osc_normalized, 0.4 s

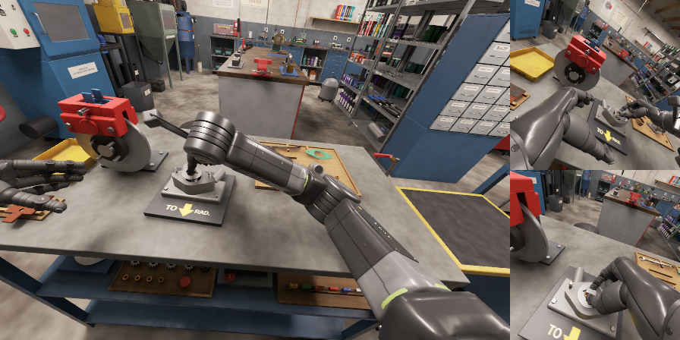R 606 -82 109, 24 31 -92, 87 -50 6, 1, tips 16 35 124, 16 57 126, 7 45 63, -10 43 56, -22 42 51. L 533 136 184, -4 -93 -37, -100 1 9, 96, tips 15 12 123, 21 -106 124, 4 -106 125, -13 -107 122, -28 -104 102. Base. Head -26 28. Camera 186 -39 438, 68 -39 -62, -42 -90 9

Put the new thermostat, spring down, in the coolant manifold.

[0.002, -0.002, -0.060, 0.000, 0.000, 0.000, 0.99, 0.004, 0.006, -0.004, -0.004, 0.006, 0.003, 0.000, 0.000, 0.000, 0.000, 0.000, 0.000, 0.000, 0.000, 0.000, 0.000, 0.000, 0.000, 0.000, 0.000, 0.000, -1.00, 0.000, 0.000, 0.000, 0.000, 0.000, 0.000, 0.000, 0.000, 0.000, 0.000, 0.000, 0.000, 0.000, 0.000, 0.000, 0.000, 0.000, 0.000, 0.000, 0.000]
